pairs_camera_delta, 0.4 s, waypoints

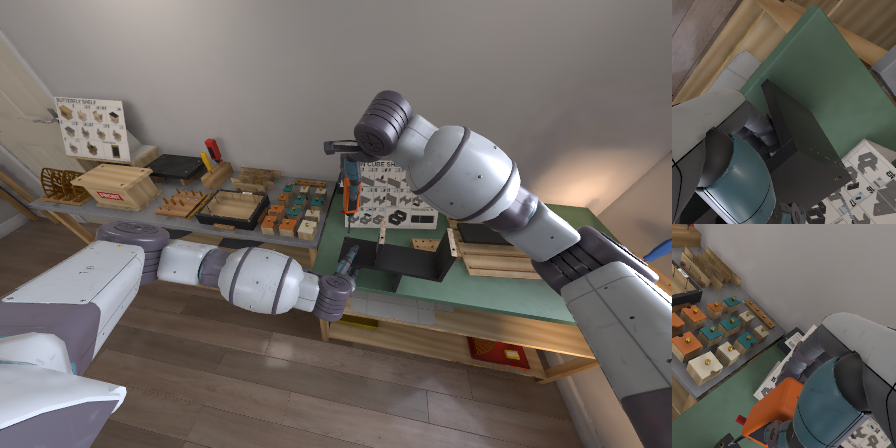R 42 -104 639, -1 70 72, -16 -71 68, 35, tips 21 28 153, 29 84 154, 6 84 154. L 64 114 776, 43 -64 64, 0 -71 -71, 50, tips 21 -23 153, 30 -93 155, 5 -93 155. Base. Camera 753, 0 -71 -71

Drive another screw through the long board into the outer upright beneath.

R: position x=-12 y=+1 z=+3 rotation rx=-1.0 ry=+0.2 rz=-0.8 grip=-14 thumb thumb_x=+6 thumb_y=+41 thumb_z=-14 index index_x=+0 index_y=-26 index_z=-10 middle middle_x=+1 middle_y=-15 middle_z=-5 | L: position x=+0 y=+0 z=+0 thumb thumb_x=+0 thumb_y=+0 thumb_z=+0 index index_x=+0 index_y=+0 index_z=+0 middle middle_x=+0 middle_y=+0 middle_z=+0 | base forward=+0 left=+0 turn_left=+0.0
